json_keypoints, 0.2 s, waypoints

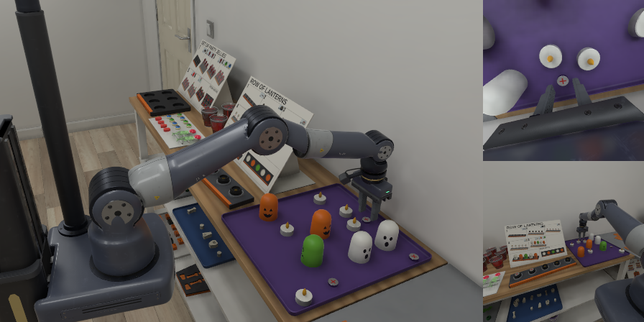R 753 28 38, 10 2 -99, -21 98 0, 38. Base. Camera 108 -792 738, 26 84 -48, 96 -28 2
{"arm": {"points": [741.0, 26.1, 157.4, 759.0, -0.1, 38.2, 746.9, 56.6, 38.0]}, "base": [0.0, 0.0, 0.000]}

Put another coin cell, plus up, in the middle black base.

{"arm": {"points": [741.9, 25.8, 149.1, 759.9, -0.3, 29.8, 747.8, 56.3, 29.6]}, "base": [0.1, -0.1, 0.000]}
